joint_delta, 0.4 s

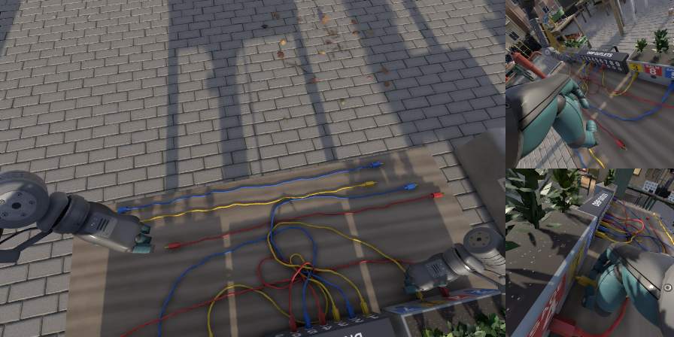R joints 31 97 -99 105 134 -47 -118, 92 -450 26, -32 1 -95, 1 100 1, 3, tips 17 34 106, 19 58 108, 6 45 63, -10 43 56. L joints 53 75 -64 126 112 -74 -72, 325 221 252, -2 0 -100, 43 90 -1, 14, tips 17 -26 106, 17 -68 108, 6 -43 74, -10 -40 66. Torso joints 453. Base. Camera 218 -11 794, 39 -8 -92, -19 -98 0

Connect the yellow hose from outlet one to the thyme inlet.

R542524436507537510488497t505527482i506474479m500500501r500499500 L528506468503506508498500t500500500i500499500m500500500r500500500 B500500500
